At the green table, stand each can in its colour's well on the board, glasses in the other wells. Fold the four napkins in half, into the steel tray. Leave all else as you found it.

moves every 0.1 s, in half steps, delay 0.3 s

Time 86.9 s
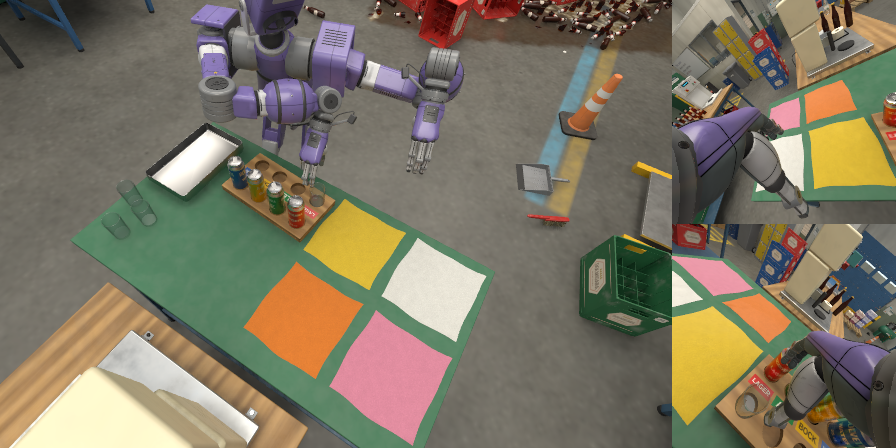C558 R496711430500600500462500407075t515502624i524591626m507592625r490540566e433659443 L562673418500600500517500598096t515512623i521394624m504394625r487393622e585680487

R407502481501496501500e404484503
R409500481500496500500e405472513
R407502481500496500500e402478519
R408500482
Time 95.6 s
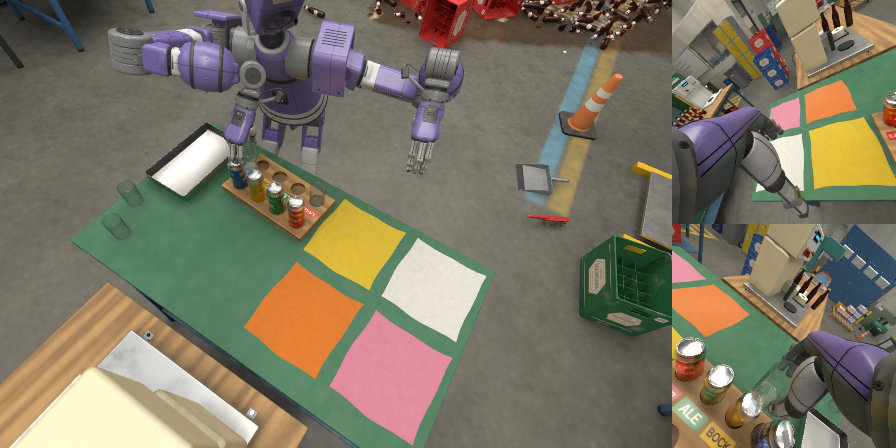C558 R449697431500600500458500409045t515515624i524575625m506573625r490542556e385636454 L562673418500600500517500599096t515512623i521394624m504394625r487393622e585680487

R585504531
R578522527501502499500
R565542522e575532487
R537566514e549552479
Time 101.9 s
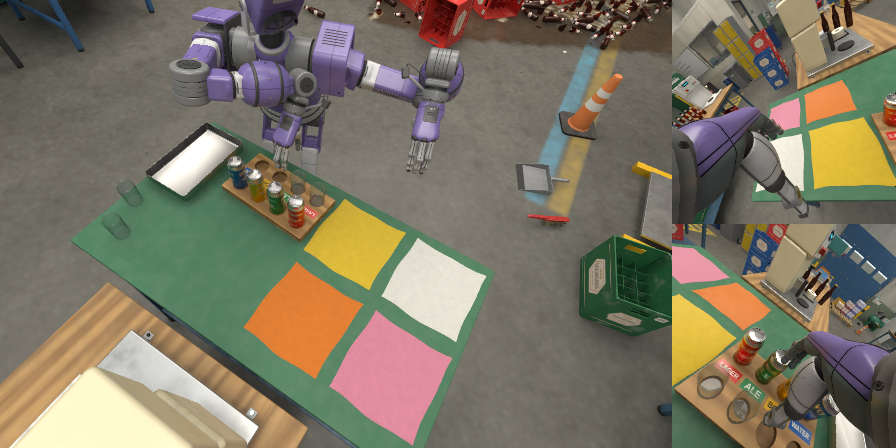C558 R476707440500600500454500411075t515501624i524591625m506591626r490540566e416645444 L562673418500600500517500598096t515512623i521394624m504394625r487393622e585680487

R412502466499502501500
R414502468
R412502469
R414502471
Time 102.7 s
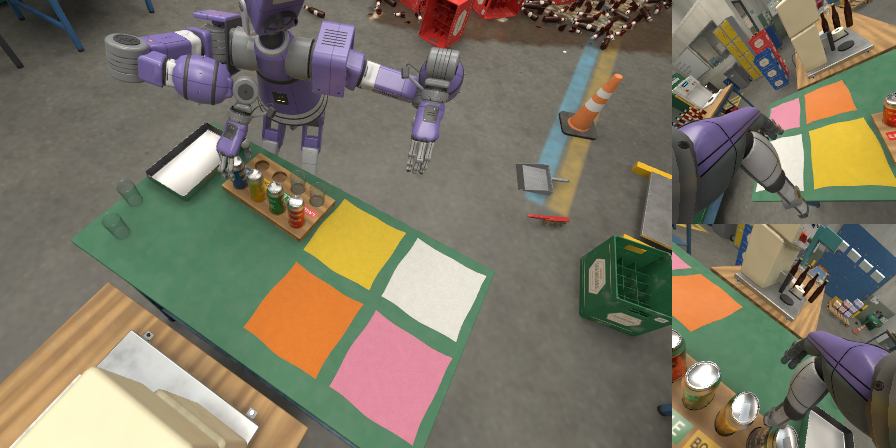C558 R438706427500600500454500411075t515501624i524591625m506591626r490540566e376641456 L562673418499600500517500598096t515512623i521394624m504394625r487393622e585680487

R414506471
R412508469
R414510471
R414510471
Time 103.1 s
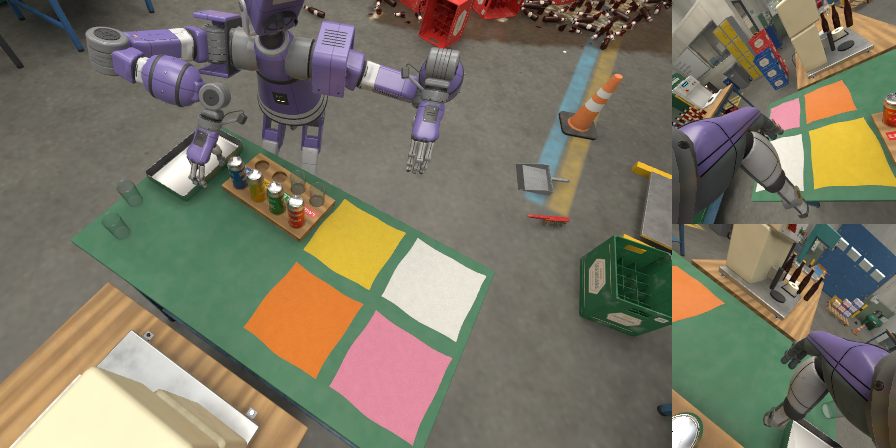C558 R419707420500600500454500411075t515501624i524591625m506591626r490540566e360645468 L562673418499600500517500598096t515512623i521394624m504394625r487393622e585680487

R412512472
R412512472
R414510471
R415510472
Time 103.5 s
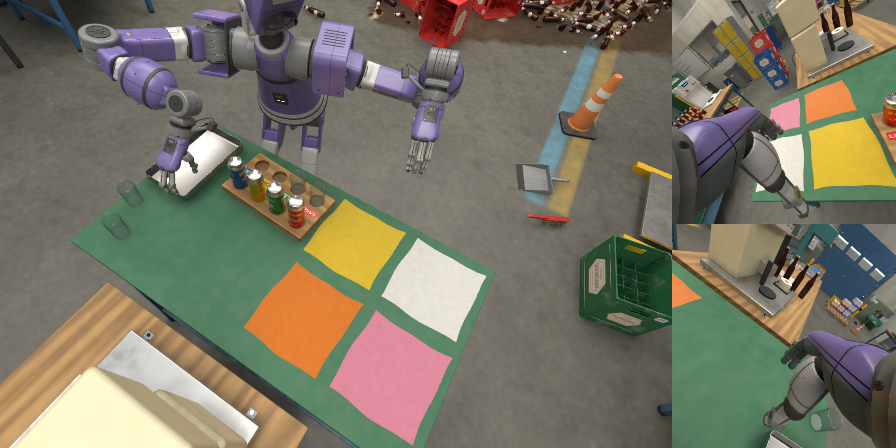C558 R400709414500600500454500411075t515501624i524591625m506591626r490540566e349651479 L562673418499600500517500598096t515512623i521394624m504394625r487393622e585680487

R414512471
R414510471
R414510471
R414512471e494506511
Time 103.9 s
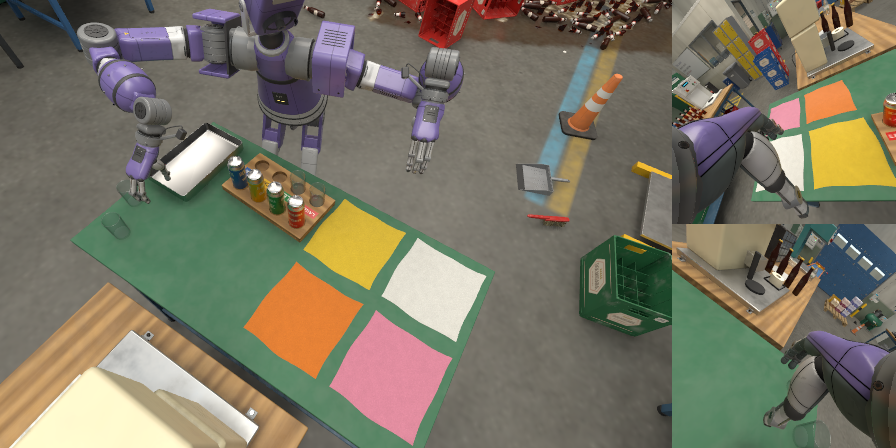C558 R380712407500600500454500411075t515501624i524591625m506591626r490540566e344656488 L562673418500600500517500598096t515512623i521394624m504394625r487393622e585680487

R412512469e497502506
R415516472
R424532475
R436550479
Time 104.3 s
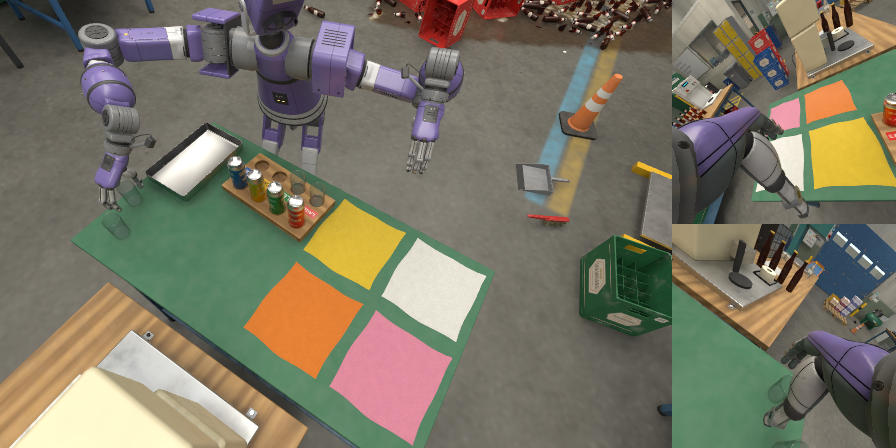C558 R361714401500600500454500411075t515501624i524591625m506591626r490540566e342658492 L562673418500600500517500599096t515512623i521394624m504394625r487393622e585680487

R460572486
R483582494
R496576499
R500562500
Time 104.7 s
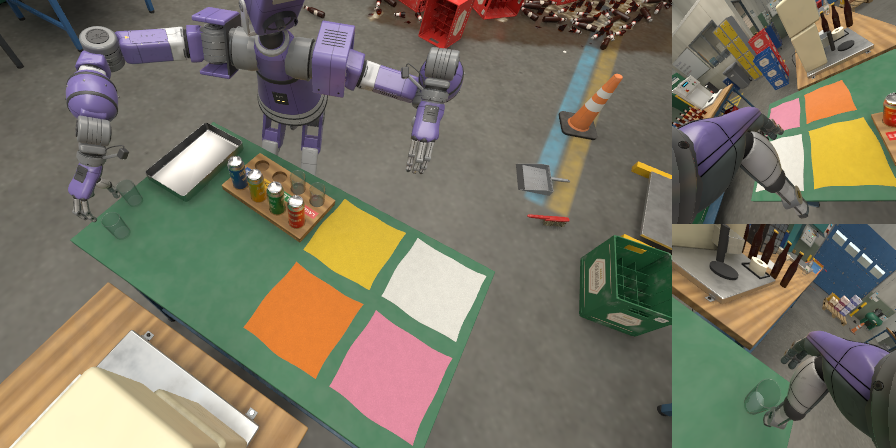C558 R345721396500600500454500411075t515501624i524591625m506591626r490540566e342661491 L562673418500600500517500599096t515512623i521394624m504394625r487393622e585680487

R500546500
R500530500
hold
hold
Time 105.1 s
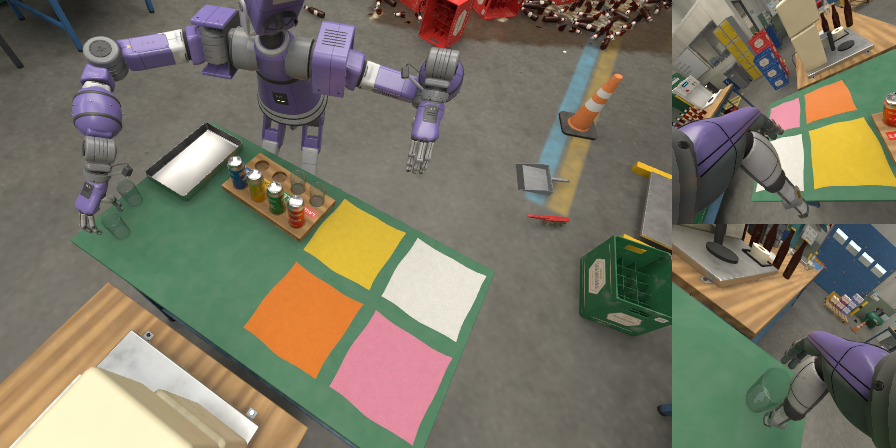C558 R342737395500600500454500411075t515501624i524591625m506591626r490540566e343667488 L562673418500600500517500599096t515512623i521394624m504394625r487393622e585680487

hold
R500500500
Rt500502500i500498500m500499500
Rt500505500i500494500m500495500
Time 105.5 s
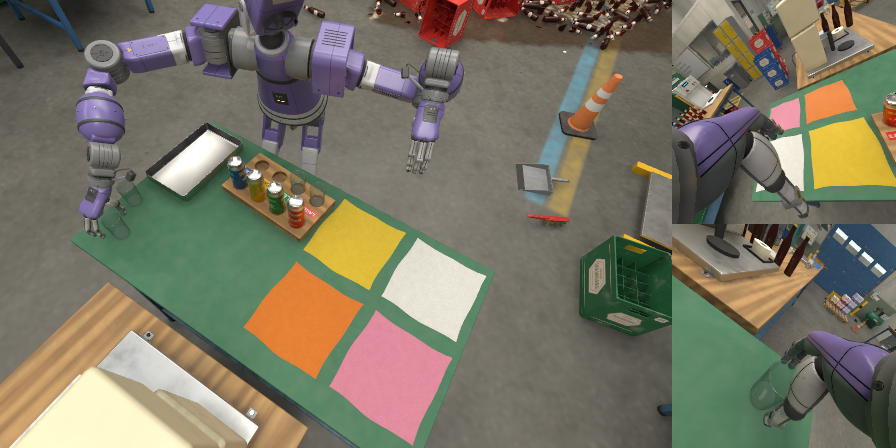C558 R342741395500600499453499411075t515501624i524591625m506591626r490540566e343668488 L562673418500600500517500599096t515512623i521394624m504394625r487393622e585680487

hold
Rt500505500i500494500m500495500
Rt500505500i500495500m500495500
Ri500495500m500495500
Rt500504500i500495500m500495500
Rt500504500i500495500m500495500
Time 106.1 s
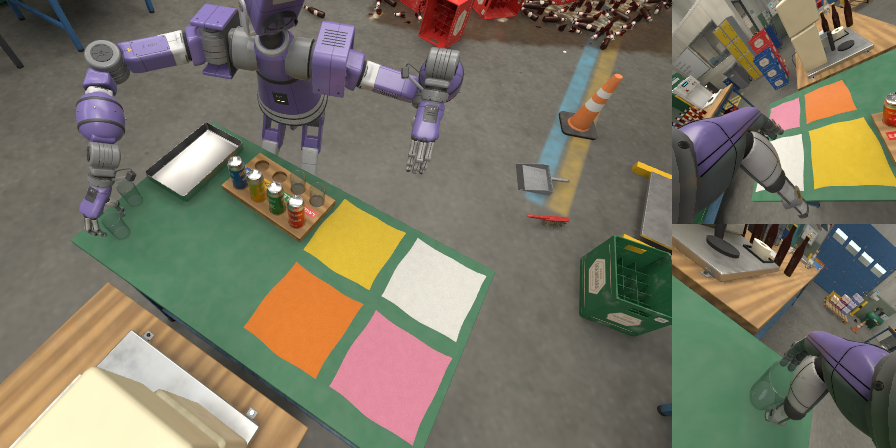C558 R342741395500600499453499411064t515507624i524585625m506586626r490540566e343668488 L562673418500600500517500599096t515512623i521394624m504394625r487393622e585680487

Rt500504500i500495500m500495500
Rt500504500i500495500m500494500
Rt500504500i500495500m500494500
Rt500499500i500500501m500494500
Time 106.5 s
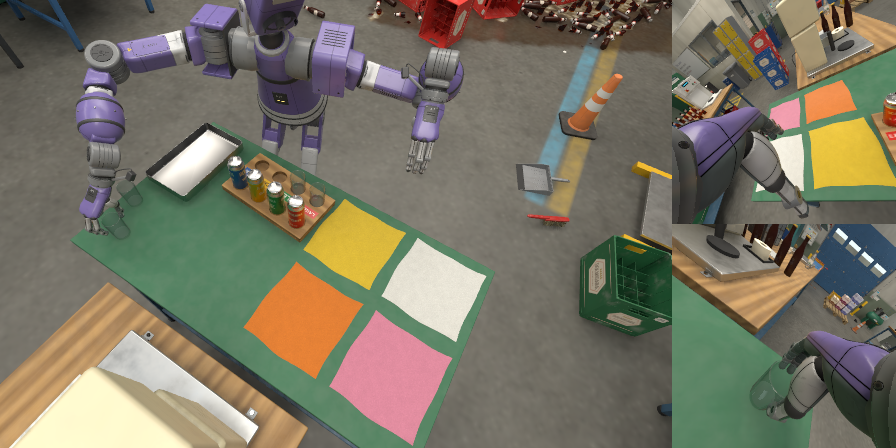C558 R342741395500600499453499411053t515511624i524578625m506580626r490540566e343668488 L562673418500600500517500599096t515512623i521394624m504394625r487393622e585680487

Rt500499500i500501500m500494500
Rm500494500
Rt500506500i500496499m500498499
Rt500513499i499493499m500497498r500501498
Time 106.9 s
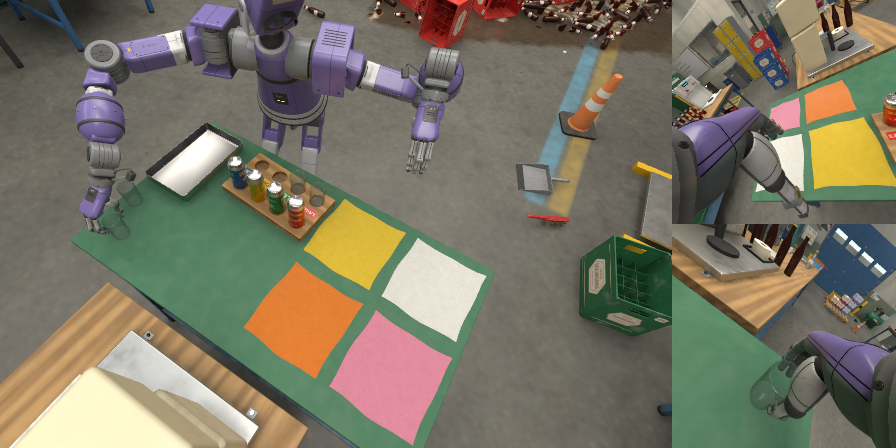C558 R342741395500600499453499411048t515512624i524576626m506573626r490540566e343668488 L562673418500600500517500599096t515512623i521394624m504394625r487393622e585680487

Rt501519498i499491499m500495498r500500497
Rt501516498i499493499m500494498
Rt501516498i499491499m500492498r500500497
Rr500500497
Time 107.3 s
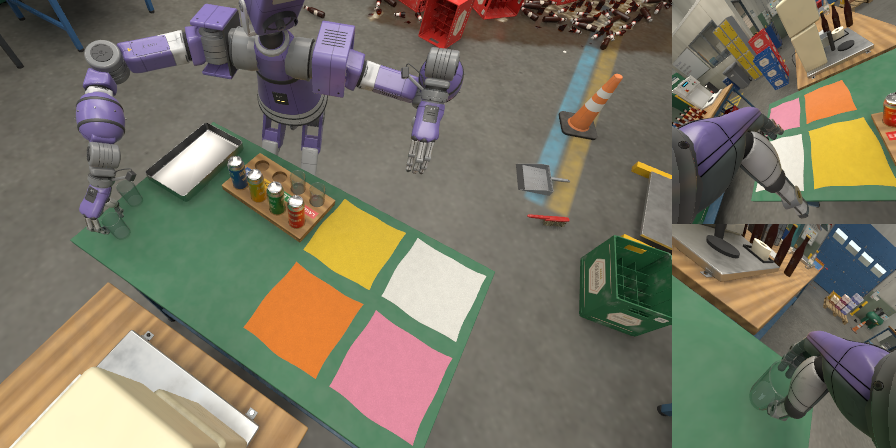C558 R342741395500600500453499411045t515513625i524575625m506572625r490541565e343668488 L562673418500600500517500599096t515512623i521394624m504394625r487393622e585680487

hold
Rr500500497
hold
hold
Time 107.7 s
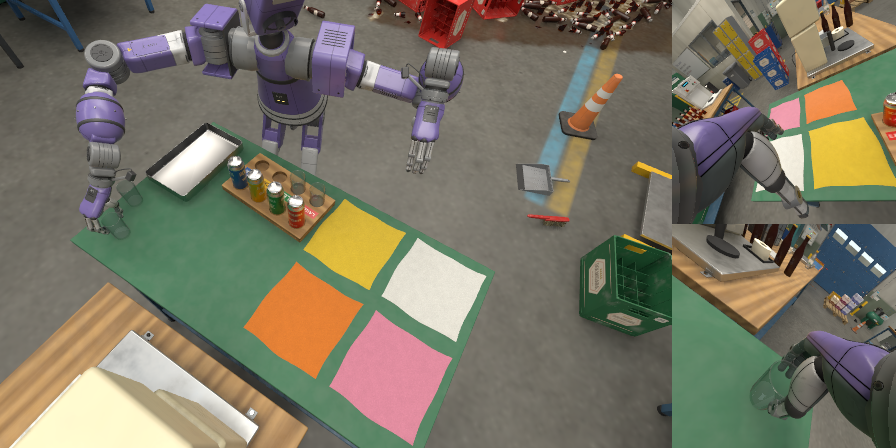C558 R342741395500600499453499411044t515514625i524574626m506571626r490540561e343668488 L562673418500600500517500599096t515512623i521394624m504394625r487393622e585680487

R500480500r500501498
R500458500e497478508
R500432500500502500500
R501416501500504500500m500493498r500501499
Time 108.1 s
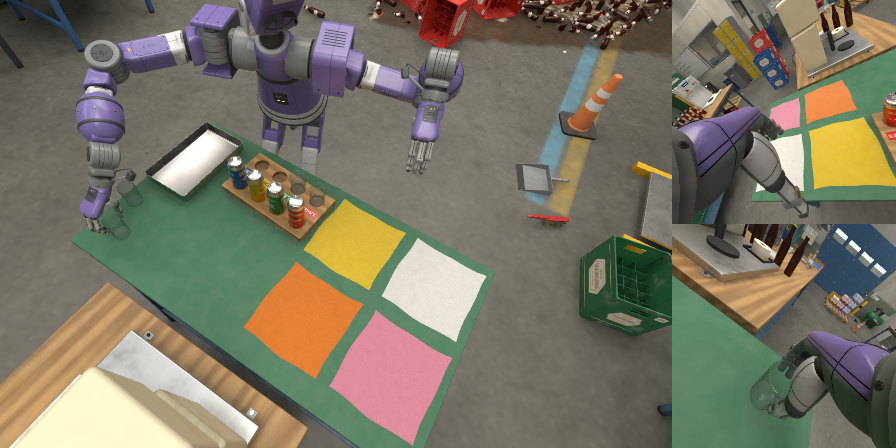C558 R342741395500600500453500411044t515514625i524574626m506571626r490540559e343668488 L562673418500600500517500599096t515512623i521394624m504394625r487393622e585680487

R507406501500504500500
R517410506
R538422513500504500500r499501499
R557440520500508500500
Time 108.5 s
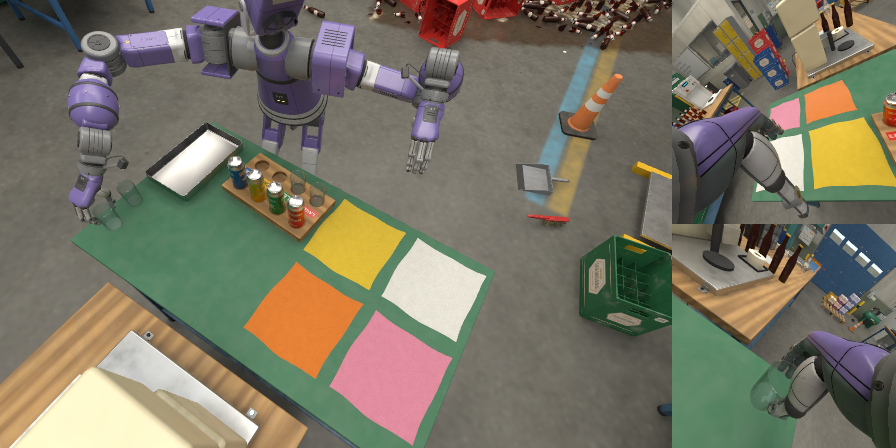C558 R342725395500600499452499412044t515514625i524574626m506571626r490542557e342663490 L562673418500600500517500599096t515512623i521394624m504394625r487393622e585680487

R574458525501508501500
R582474528503508500500e507478496
R586480529501508499500e507480490
R588480528500508500500e510478484
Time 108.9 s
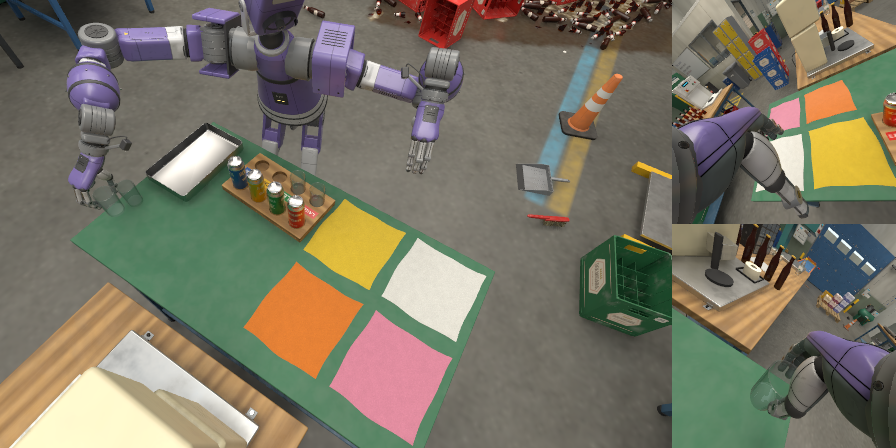C558 R352710398499600499448499414044t515514625i524574626m506571626r489543556e342658492 L562673418500600500517500599096t515512623i521394624m504394625r487393622e585680487

R588482528500508500500
R585482528501508499500
R586484529501508499500
R586482529501508499500
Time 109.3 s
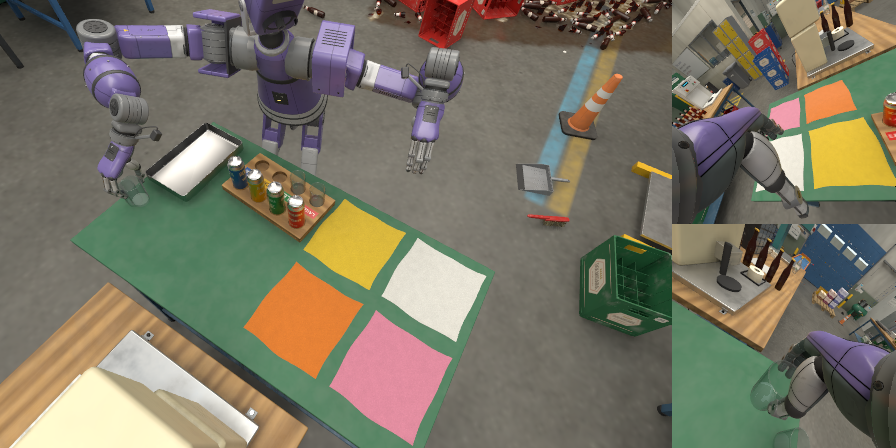C558 R371705404499600499443498418044t515514625i524574626m506571626r489543556e343654490 L562672418500600500517500599096t515512623i521394624m504394625r487393622e585680487

R588482531501506499500
R586482529503506500500e539466455
R586482532501508501500
R586484535500508500500
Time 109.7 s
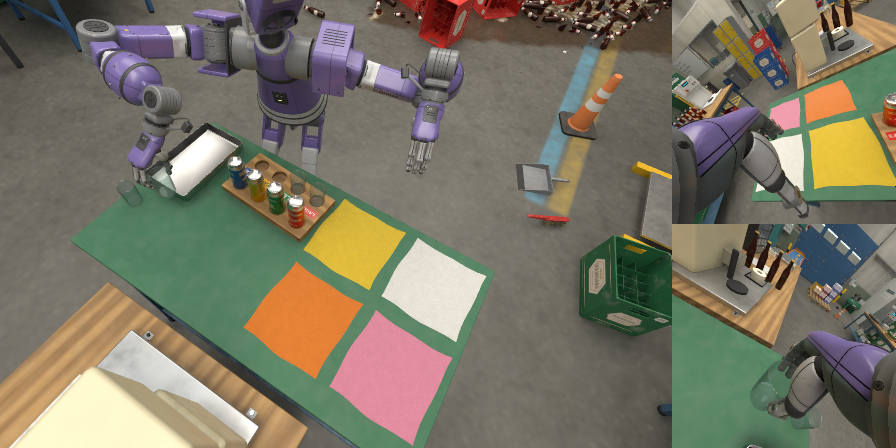C558 R390702411500600499438499421044t515514625i524574626m506571626r489543556e348650483 L562673418500600500517500599096t515512623i521394624m504394625r487393622e585680487

R584486538501508499500
R582490539501506499500
R581492544e559468460
R581494546500502500500e568450469
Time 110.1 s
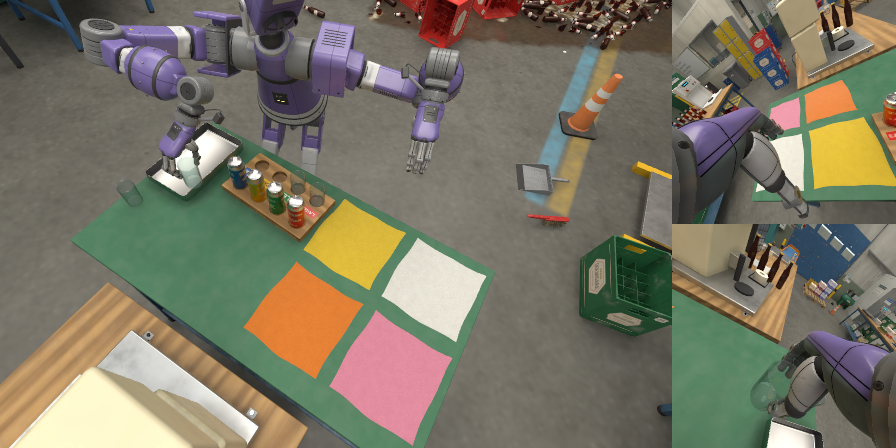C558 R408698418499600499434499425044t515514625i524574626m506571626r489543556e357643473 L562673418500600500517500599096t515512623i521394624m504394625r487393622e585680487

R578496549e571452471
R575498552501502499500e569470470
R575498552501502499500e573478469
R575500552e579478471
